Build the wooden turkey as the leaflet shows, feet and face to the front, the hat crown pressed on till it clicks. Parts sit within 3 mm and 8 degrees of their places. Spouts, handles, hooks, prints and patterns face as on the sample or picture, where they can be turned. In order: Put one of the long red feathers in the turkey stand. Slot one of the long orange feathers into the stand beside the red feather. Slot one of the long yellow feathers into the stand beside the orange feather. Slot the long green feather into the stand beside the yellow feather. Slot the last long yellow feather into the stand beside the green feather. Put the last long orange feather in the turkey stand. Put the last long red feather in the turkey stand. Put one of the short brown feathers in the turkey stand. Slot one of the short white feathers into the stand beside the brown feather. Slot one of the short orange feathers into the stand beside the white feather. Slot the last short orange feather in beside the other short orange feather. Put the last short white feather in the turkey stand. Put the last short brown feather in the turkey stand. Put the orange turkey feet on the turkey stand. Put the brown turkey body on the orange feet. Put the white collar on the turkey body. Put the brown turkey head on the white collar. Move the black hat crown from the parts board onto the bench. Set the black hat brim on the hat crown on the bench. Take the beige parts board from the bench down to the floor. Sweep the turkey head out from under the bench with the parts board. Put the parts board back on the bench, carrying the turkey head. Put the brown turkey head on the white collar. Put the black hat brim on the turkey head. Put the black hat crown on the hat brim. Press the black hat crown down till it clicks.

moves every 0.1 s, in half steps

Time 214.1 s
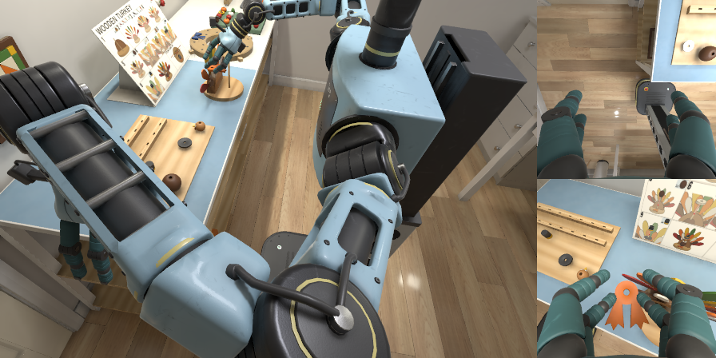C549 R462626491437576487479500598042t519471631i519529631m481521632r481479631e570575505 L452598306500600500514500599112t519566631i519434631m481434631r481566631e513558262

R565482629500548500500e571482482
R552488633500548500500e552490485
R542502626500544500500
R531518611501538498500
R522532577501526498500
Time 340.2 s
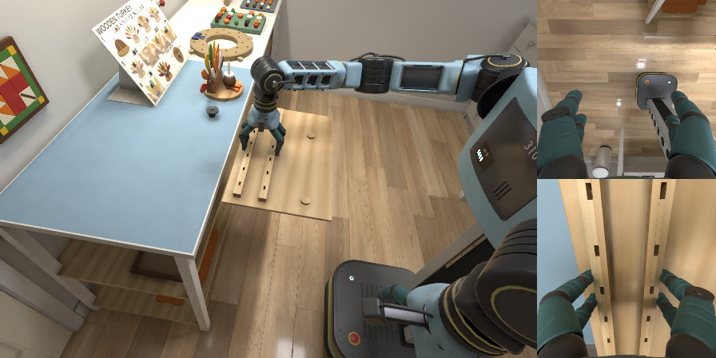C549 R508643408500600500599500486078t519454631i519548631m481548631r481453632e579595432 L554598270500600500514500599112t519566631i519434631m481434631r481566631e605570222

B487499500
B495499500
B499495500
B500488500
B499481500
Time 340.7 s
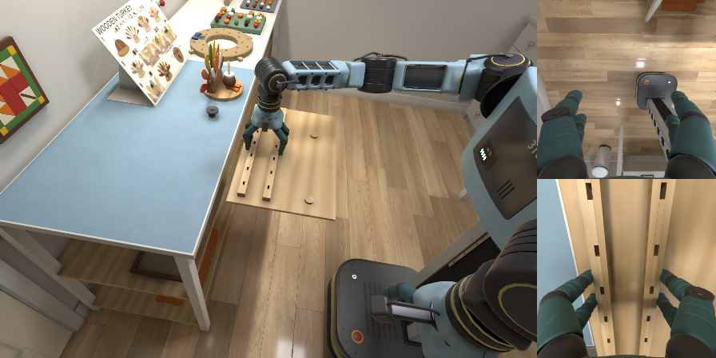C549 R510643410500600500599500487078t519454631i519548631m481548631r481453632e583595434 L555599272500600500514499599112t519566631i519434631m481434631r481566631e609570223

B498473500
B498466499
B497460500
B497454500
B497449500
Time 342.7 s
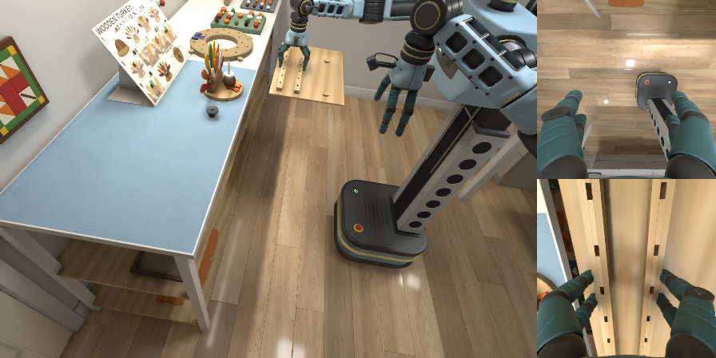C549 R536643537500600500599500486078t519454631i519548631m481548631r481453632e608595558 L581598399500600500514500599112t519566631i519434631m481434631r481566631e634570347

B497446500
B497451500
B498457500
B498464500
B498471500
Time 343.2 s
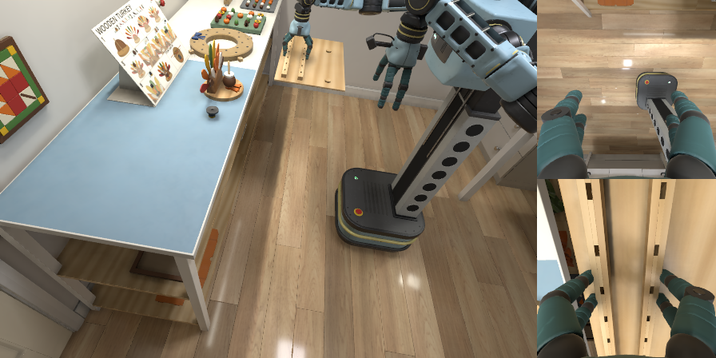C549 R541643560500600500599500486078t519454631i519548631m481548631r481453632e613595583 L586598422500600500514500599112t519566631i519434631m481434631r481566631e639570371

B498477500
B499484500
B500492500
hold
hold
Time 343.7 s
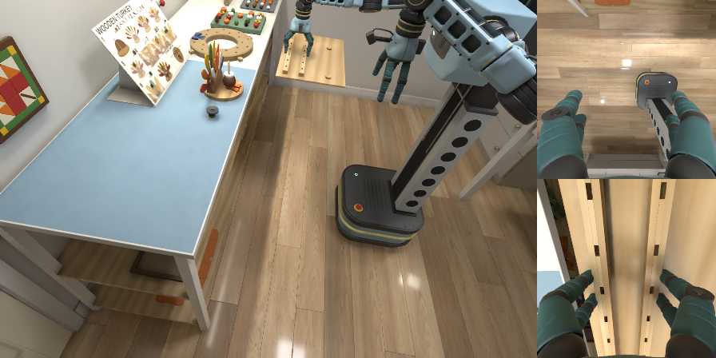C549 R542643565500600500599500486078t519454631i519548631m481548631r481453632e614595590 L587598427500600500514500599112t519566631i519434631m481434631r481566631e640570378

hold
hold
hold
hold
hold
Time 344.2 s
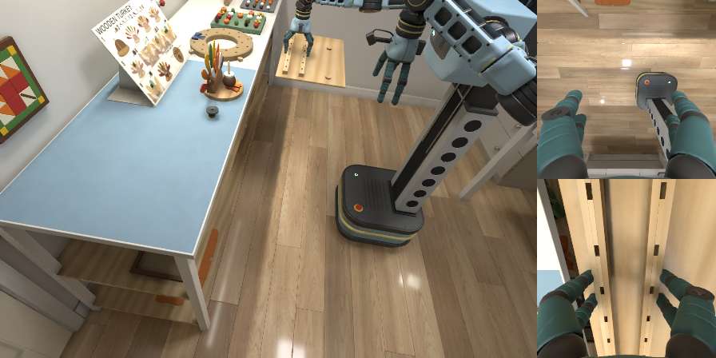C549 R542643565500600500599500486078t519454631i519548631m481548631r481453632e614595590 L587598427500600500514500599112t519566631i519434631m481434631r481566631e640570378

hold
R512494514499490497500
R521494526499480497500
R529496538499470497500
R531496544499466497500
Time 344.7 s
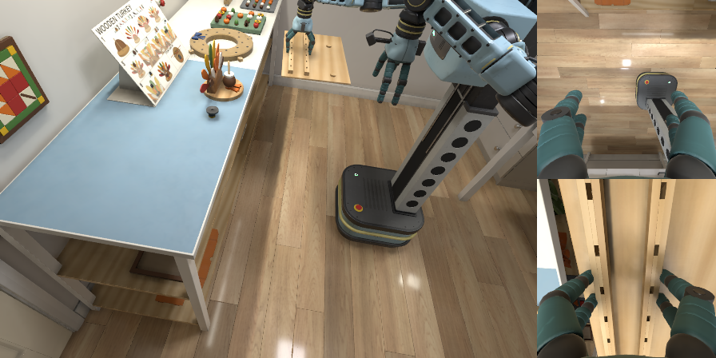C549 R544643569500600500600500497078t519454631i519548631m481548631r481453632e616596593 L587598427500600500514500599112t519566631i519434631m481434631r481566631e640570378

R533496546501464498500
R533496546501464498500
R533494546501464498500
R533494546499464497500
R533494546499464497500
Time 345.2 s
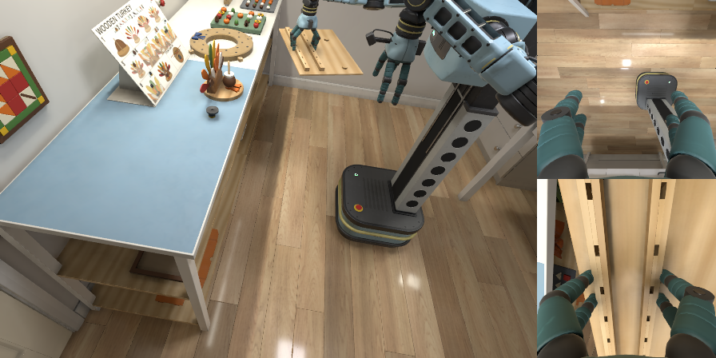C549 R549643577500600500598500519078t519454631i519548631m481548631r481453632e622596601 L587598427500600500514500599112t519566631i519434631m481434631r481566631e640570378

R533496546499464497500
R533496544501464498500
R533496544501464498500
R533496544501464498500
R533496544501464498500
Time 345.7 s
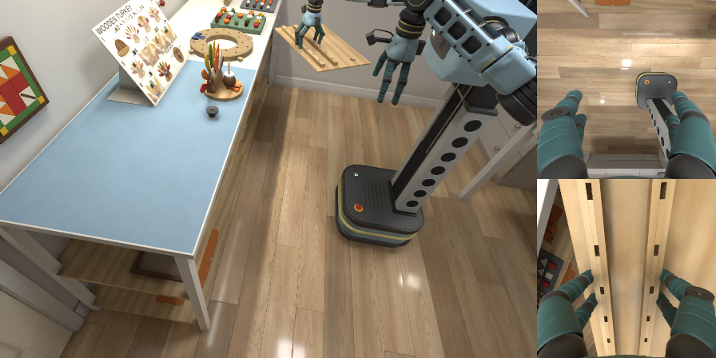C549 R555643586500600500590500543078t519454631i519548631m481548631r481453632e628596609 L587598427500600500514500599112t519566631i519434631m481434631r481566631e640570378

R531494544501464498500
R531494546501464498500
R533494546502464496500
R533496546502464496500
R533496544502464496500
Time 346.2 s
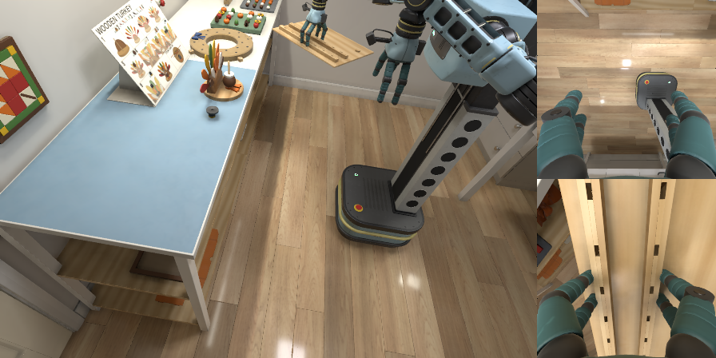C549 R561643595500600499575500566078t519454631i519548631m481548631r481453632e635595615 L587598427500600500514500599112t519566631i519434631m481434631r481566631e640570378

R531496544501464498500
R531494544501464498500
R531494544503466499500
R533494546503466499500
R533494544503464499500
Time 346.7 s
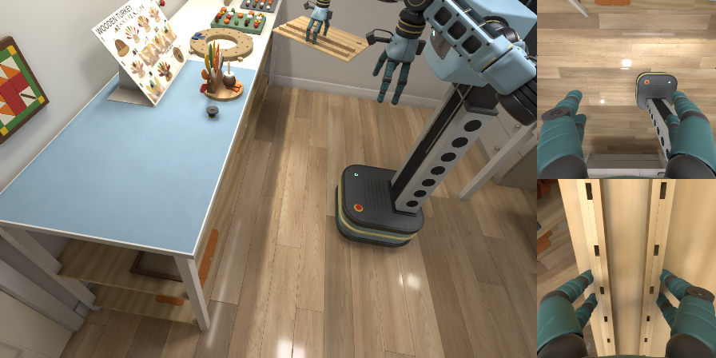C549 R567643604500600499557500582078t519454631i519548631m481548631r481453632e642593620 L587598427500600500514500599112t519566631i519434631m481434631r481566631e640570378

R533496544503464499500
R531496544503464499500
R531496544503464499500
R531494544503464499500
R531494544503464499500
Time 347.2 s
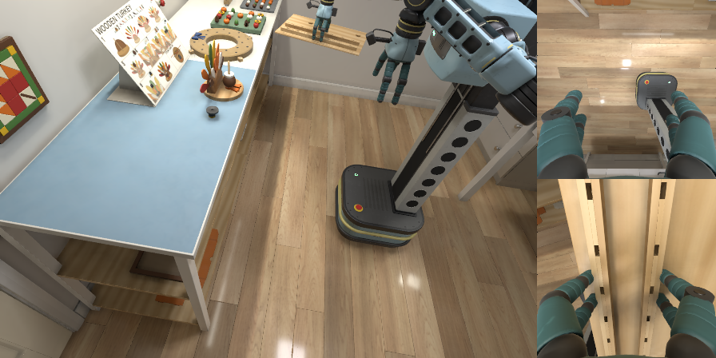C549 R572643612500600500537500593078t519454631i519548631m481548631r481453632e649591624 L587598427500600500514500599112t519566631i519434631m481434631r481566631e640570378

R531494544503464499500t500536494m501447485r501551485
R530494543503466499500
R527494538503470499500
R521494526503478499500
hold
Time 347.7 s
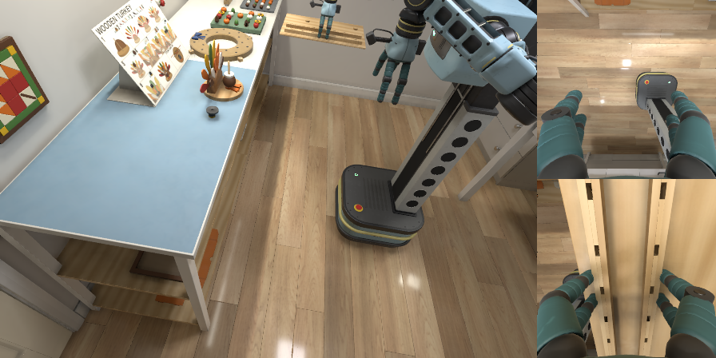C549 R578643621500600499515501599078t519454631i519548631m481548631r481454631e654589626 L587598427500600500514500599112t519566631i519434631m481434631r481566631e640570378

hold
hold
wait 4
R499494497504500502500
hold
hold
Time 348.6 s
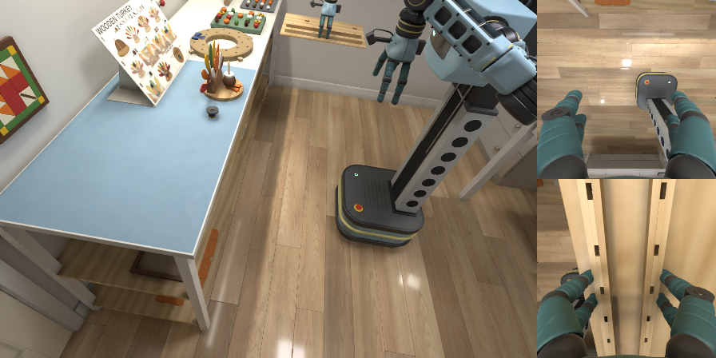C549 R578643621500600500514500599078t519454631i519548631m481548631r481454631e655589626 L587598427500600500514500599112t519566631i519434631m481434631r481566631e640570378

hold
R503494497
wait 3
R503498499 L503504499
R503506499e496512498 L503510499e497510501
R503516499e496522498 L503520497e497520501
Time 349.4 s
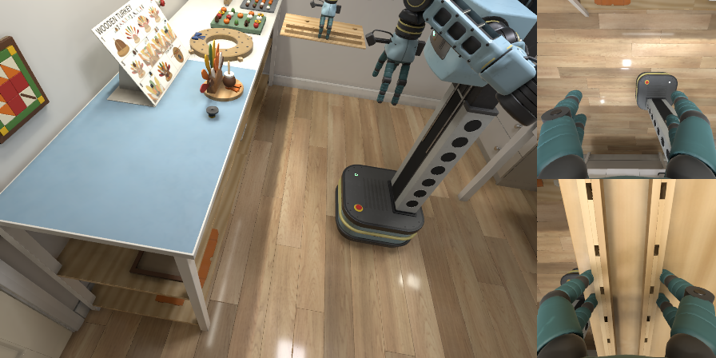C549 R578644621500600500514500599078t519454631i519548631m481548631r481454631e655589626 L587599427500600500514500599112t519566631i519434631m481434631r481566631e640570378

R503526499e496534498 L503530497e497532501
R501534498e496542498 L503540497e500540500
R503546499e496550498 L503552499e500546500
R503556499e496554498 L503560499e500552500
R503556499e496556498 L501562498e500554500
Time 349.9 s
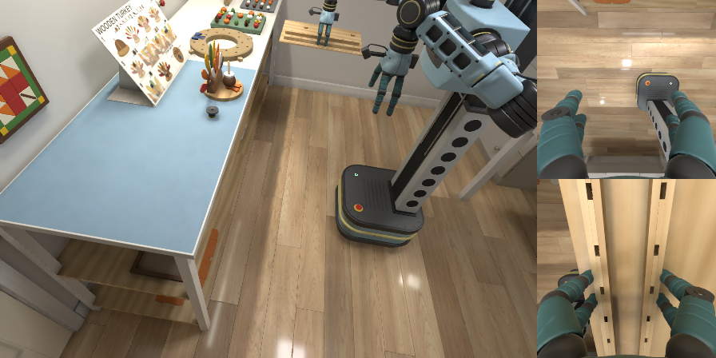C549 R578653621500600500514500599078t519454631i519548631m481548631r481454631e655597626 L587608427500600500514500599112t519566631i519434631m481434631r481566631e640579378

R503556497e496556498 L502560496e500556500
R502552496e496554498 L503556497e500554500
R502546496e496552498 L503552497e500552500
R501544498e496550498 L503548499e497548501
R503542499e498550499 L503548499e497548501
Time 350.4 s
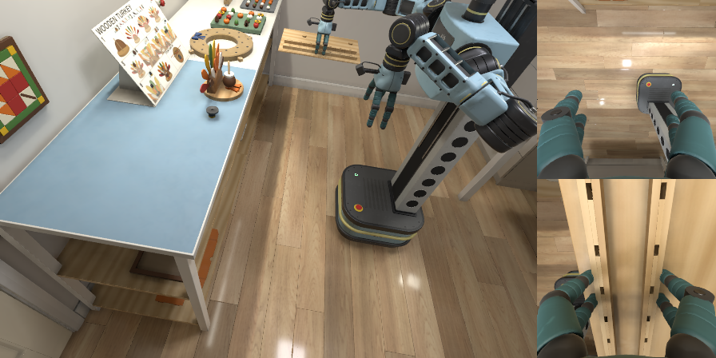C549 R578664621500600500514500599078t519454631i519548631m481548631r481454631e655608626 L587619427500600500514500599112t519566631i519434631m481434631r481566631e640589378

R503542499e498550499 L503548499e497548501
R503544499e498550499 L503550499e499548502
R503544499e496552498 L503550497e499548502
R503546499e496552498 L502550496e499548502
R503546499e496552498 L501550498e497550501
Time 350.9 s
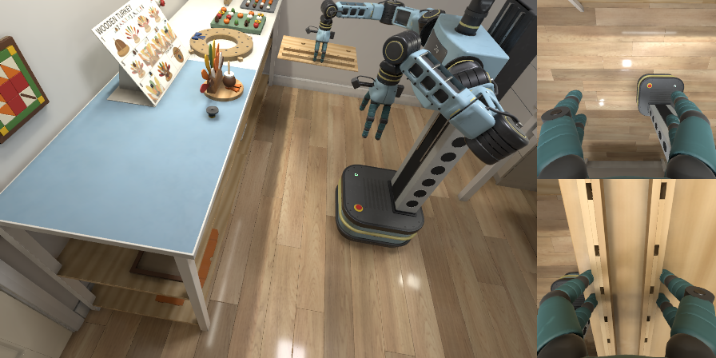C549 R578674621500600500514500599078t519454631i519548631m481548631r481454631e655618626 L587629427500600500514500599112t519566631i519434631m481434631r481566631e640599378

R501548498e496552498 L501552498e497552501
R501548498e496552498 L503552499e497552501
R501544498e496552498 L503550499e500550500
R503544499e498550499 L503550499e500548500
R503542499e498550499 L503548499e499546502
